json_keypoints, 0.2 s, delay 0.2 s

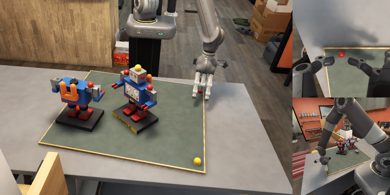R 446 320 54, 0 -1 -100, 98 -19 0, 36, tips 0 -31 157, 30 124 157, 0 28 160, -30 125 156. Base. Camera 1499 43 752, -80 -1 -60, -4 100 5
{"arm": {"points": [446.1, 320.9, 174.0, 418.3, 325.5, 54.1, 473.1, 315.0, 54.0], "thumb": [0.0, -30.7, 157.5], "index": [30.3, 124.4, 156.8], "middle": [0.0, 28.5, 160.4], "ring": [-30.3, 125.1, 156.4]}, "base": [0.0, 0.0, 0.000]}

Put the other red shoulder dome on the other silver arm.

{"arm": {"points": [447.1, 320.8, 163.6, 420.2, 325.4, 43.6, 473.3, 315.2, 43.5], "thumb": [0.0, -30.2, 158.0], "index": [30.3, 124.5, 157.2], "middle": [0.0, 27.5, 160.3], "ring": [-30.3, 126.0, 155.8]}}
